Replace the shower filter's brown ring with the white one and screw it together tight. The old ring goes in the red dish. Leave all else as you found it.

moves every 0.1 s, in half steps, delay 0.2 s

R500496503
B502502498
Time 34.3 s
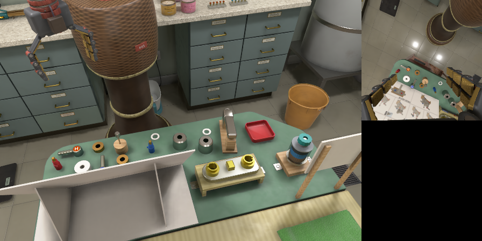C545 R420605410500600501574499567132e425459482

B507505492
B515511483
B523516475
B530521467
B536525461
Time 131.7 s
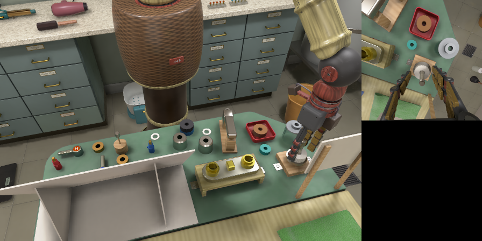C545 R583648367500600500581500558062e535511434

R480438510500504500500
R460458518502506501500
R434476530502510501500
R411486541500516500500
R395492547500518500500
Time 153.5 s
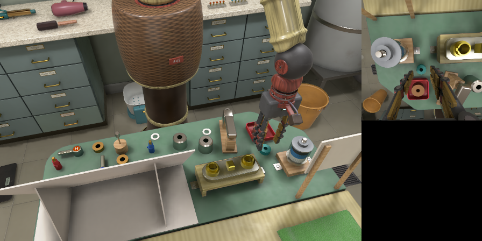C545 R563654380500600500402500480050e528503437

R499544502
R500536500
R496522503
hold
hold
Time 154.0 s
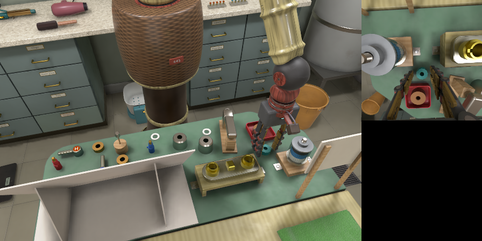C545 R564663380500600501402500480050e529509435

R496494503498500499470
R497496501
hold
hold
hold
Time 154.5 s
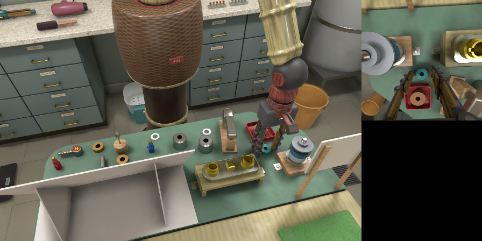C545 R564663380500600500402500480049e529509435

hold
hold
hold
hold
hold
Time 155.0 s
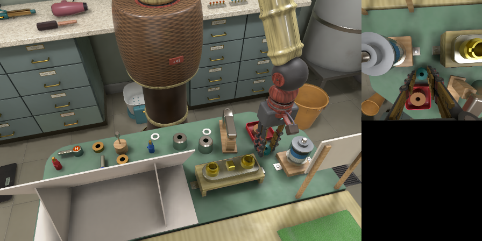C545 R564663380500600500402500480032e529509435

hold
hold
R497480501
R497458501
R497426501
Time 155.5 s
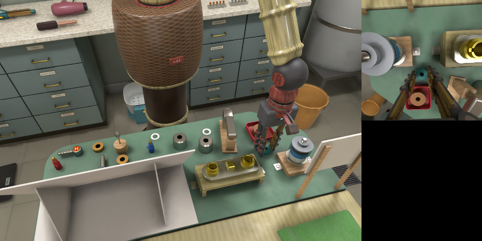C545 R564663380500600500402500480031e529509435

R496406503
R503388499
R507386495502498501500
R520396485502494501500
R534412476502490501500
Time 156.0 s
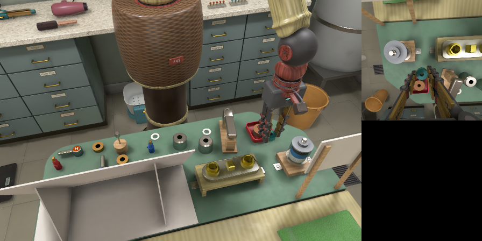C545 R564642380500600499402500480031e526496440

R551438465502486501500
R560462458500482500500
R561490456500482500500
R555506460498484499500
R535518475499488497500
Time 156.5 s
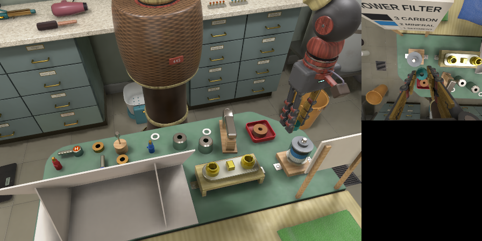C545 R576626372499600500405500469031e528492442

R517520488499494497500
R501514498
hold
hold
hold
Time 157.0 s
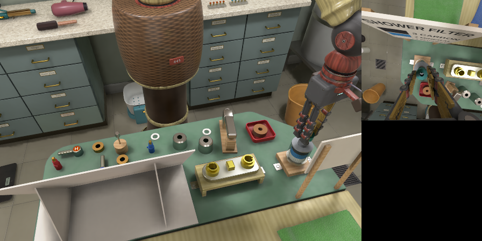C545 R583631367500600500407500463031e532500438

R499498502
hold
hold
R496496503
hold
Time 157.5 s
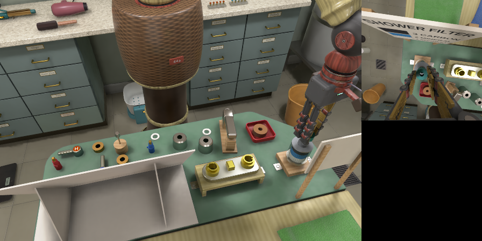C545 R583631367500600500407500463031e533500438

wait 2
R496502503
R496508503
R496512503
R496510503
R496508503
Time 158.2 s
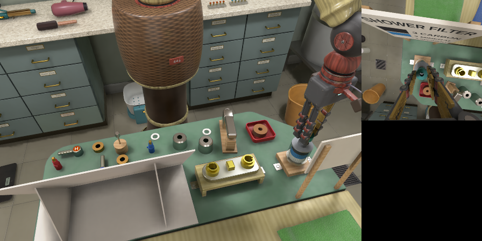C545 R583632367500600500407500463031e533501438

R496508503
hold
hold
R499500502500546500500
R499500502500592500500
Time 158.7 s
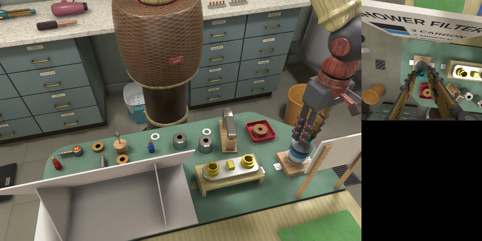C545 R583635367500600500407500463031e533502437

R497500501500618500500
R497500501501620498500
R497500501499620497500
R497500501498620499500
R497500501498622499500
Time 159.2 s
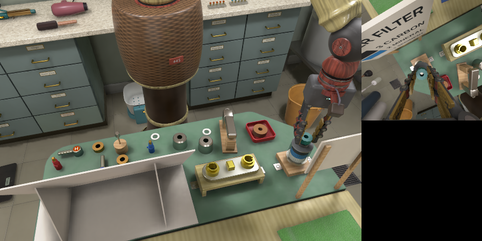C545 R583635367500600500402500521031e533503437

R497500501499622497500
R497500501499622497500
R497500501499620497500
R497500501499620497500
R496500503498620499500
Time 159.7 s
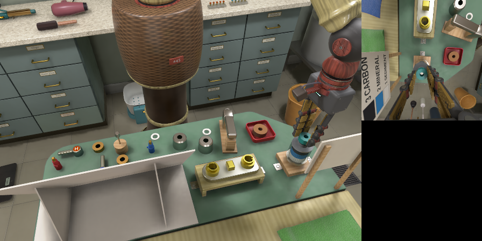C545 R583635367499600500479500598031e533503437

R496500503498622499500
R496500503498622499500
R496500503498622499500
R496500503498620499500
R496500503500620500500
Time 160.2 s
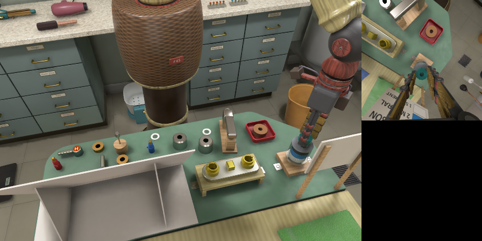C545 R583635367500600500573500568031e533503437

R496500503501622498500
R496500503499622497500
R496500503498620499500
R498500504498620499500
R498500504499622497500
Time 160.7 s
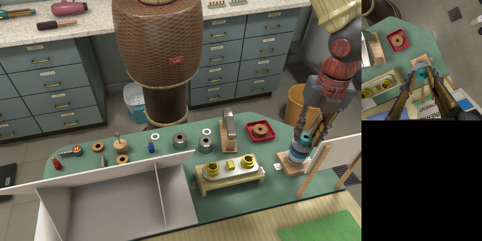C545 R583635367500600500596500471031e533503437

R498500504499622497500
R498500504499620497500
R498500504498620499500
R498500504498622499500
R498500504498622499500
